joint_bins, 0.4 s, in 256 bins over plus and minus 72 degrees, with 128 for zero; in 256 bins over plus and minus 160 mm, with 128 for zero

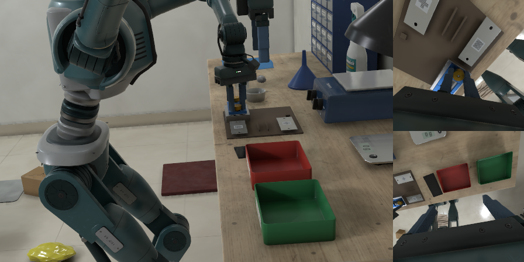R joints -28 131 44 103 126 -89 38, 411 -284 294, 0 0 -100, 0 -100 0, 110. L joints 104 32 -116 117 -87 68 -167, 376 104 52, 0 -1 -100, -93 -36 1, 24. Torso joints 358. Base. Camera 292 -1444 549, -2 94 -34, 100 0 -8

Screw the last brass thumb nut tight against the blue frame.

128 128 128 128 128 128 128 255 128 128 127 128 128 128 211 71 128 128 128 128
